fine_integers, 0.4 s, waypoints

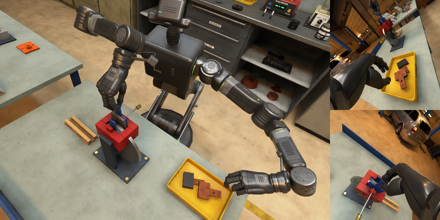R 551 38 335, 1 6 -100, 100 -8 1, 0, tips 16 40 123, 23 54 125, 7 53 125, -10 43 56, -22 42 51. L 495 507 141, 14 -34 -93, -35 86 -37, 21, tips 15 -29 124, 24 -65 125, 6 -65 125, -10 -40 66, -21 -39 60. Base. Camera 882 351 828, -62 -25 -74, -48 87 10
55109,3833,33474,-22829,-21064,-761,0,1556,4016,12331,2321,5352,12516,655,5271,12503,-1027,4282,5560,-2203,4218,5081,49525,50677,14074,-5843,29587,-5704,2063,1484,-2890,12433,2363,-6454,12505,642,-6451,12496,-991,-4029,6585,-2147,-3938,5968,0,0,0

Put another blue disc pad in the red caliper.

55302,4401,32827,-23042,-21265,-146,0,2231,8593,9174,1726,2678,11007,382,2773,10789,-1040,4308,5526,-2150,4174,5122,49450,50679,14115,-5845,29585,-5704,2132,1469,-2902,12433,2366,-6518,12486,643,-6534,12500,-993,-4033,6600,-2131,-3948,5931,-38,-41,-1
